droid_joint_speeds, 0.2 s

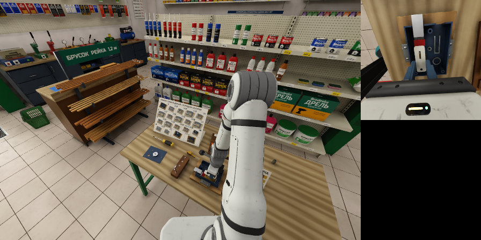R joints 8 34 138 -2 8 -65, 399 -51 80, 0 0 -100, 85 -53 0, 25. Torso joints 602. Base. Camera 9 148 824, 77 -2 -64, -3 -100 0

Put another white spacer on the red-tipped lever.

[0.00, 0.08, -0.02, -0.01, -0.06, 0.01, 0.80, 0.000, 0.000, 0.000, 0.00]
